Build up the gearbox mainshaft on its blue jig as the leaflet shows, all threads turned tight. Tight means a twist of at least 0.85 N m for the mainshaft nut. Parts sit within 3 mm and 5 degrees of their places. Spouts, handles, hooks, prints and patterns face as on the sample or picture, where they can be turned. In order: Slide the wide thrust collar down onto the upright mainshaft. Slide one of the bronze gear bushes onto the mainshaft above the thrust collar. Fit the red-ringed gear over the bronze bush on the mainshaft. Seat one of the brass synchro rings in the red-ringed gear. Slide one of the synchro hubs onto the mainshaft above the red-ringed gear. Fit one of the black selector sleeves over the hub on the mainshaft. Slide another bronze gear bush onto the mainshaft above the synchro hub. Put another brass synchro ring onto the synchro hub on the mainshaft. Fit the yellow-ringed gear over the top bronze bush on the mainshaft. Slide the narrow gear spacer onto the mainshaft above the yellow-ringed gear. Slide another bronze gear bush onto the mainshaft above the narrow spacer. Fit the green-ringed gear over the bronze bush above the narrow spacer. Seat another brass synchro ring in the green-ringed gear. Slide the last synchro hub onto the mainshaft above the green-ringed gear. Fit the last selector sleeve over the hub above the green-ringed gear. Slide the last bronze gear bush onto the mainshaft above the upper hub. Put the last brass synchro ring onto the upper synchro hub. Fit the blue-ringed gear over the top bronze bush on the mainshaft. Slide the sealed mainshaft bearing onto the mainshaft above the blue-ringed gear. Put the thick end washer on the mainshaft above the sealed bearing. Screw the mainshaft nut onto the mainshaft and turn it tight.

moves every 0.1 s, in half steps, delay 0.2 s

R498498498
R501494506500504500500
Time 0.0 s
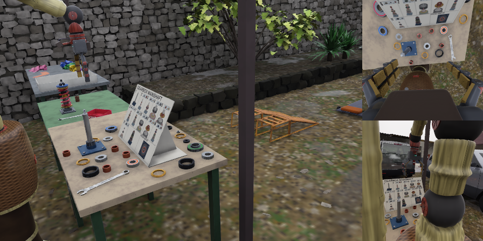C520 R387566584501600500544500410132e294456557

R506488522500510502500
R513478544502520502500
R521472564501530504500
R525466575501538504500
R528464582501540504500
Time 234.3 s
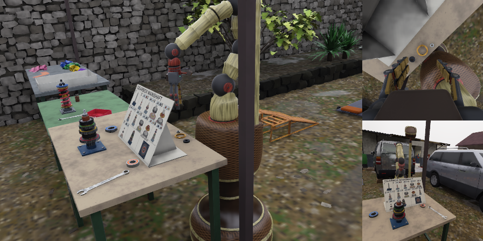C520 R488621631501600500526500597084e572499659

R502600502500506502500
R502578502
R500552502500502502500
R500524502
hold
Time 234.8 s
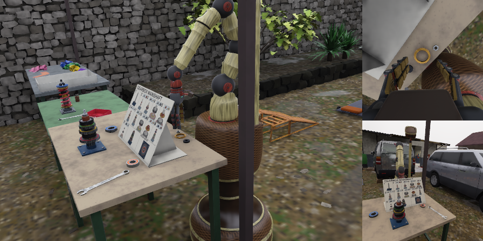C520 R488647631501600500531499595084e554501653

hold
hold
hold
hold
hold
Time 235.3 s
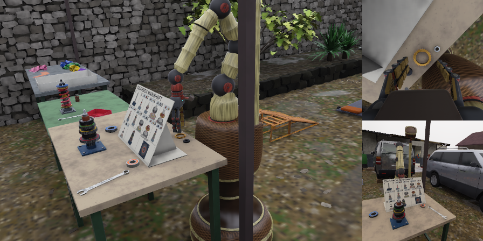C520 R488651631500600500532500595084e551502652

R500498502
hold
R500498502
R500498502
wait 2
R500510502
R500526502
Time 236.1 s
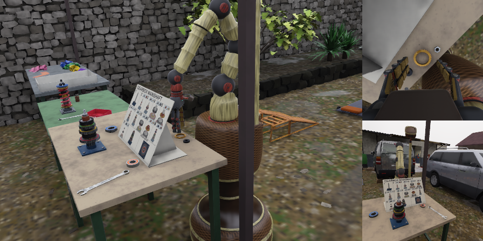C520 R487651631500600500532500595084e551502652

R502538502
R500540502500500500490
R502532500
R502522500
R502510502
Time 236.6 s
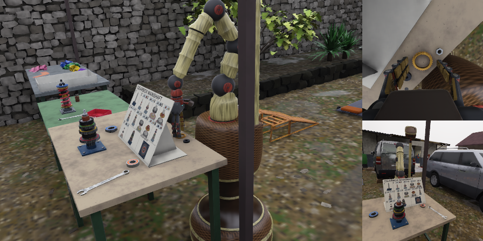C520 R487659631500600500532500595084e544504650

hold
hold
R502496500500500500460
R502496500500500500460
R502498502500500500460
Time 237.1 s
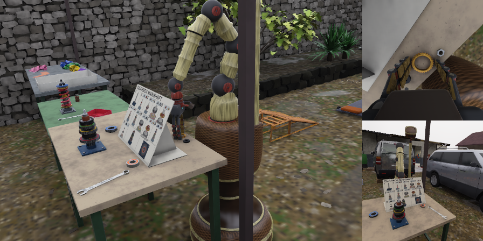C520 R487661631500600500532500595073e540505649

R502498502498500500460
R502498502498500500490
R502498502500500500490
R502498502500500500490
hold
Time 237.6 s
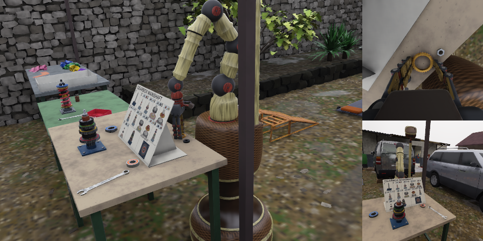C520 R487661631500600500532500595064e541505649

hold
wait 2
R500480500
R500456502
R500424502
R500404502
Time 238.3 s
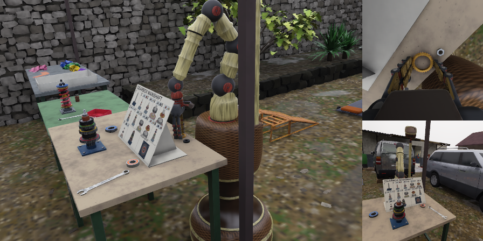C520 R487660631501600500532500595063e542504649

R498388500
R500384502
R498380502
R498380502
R498380502
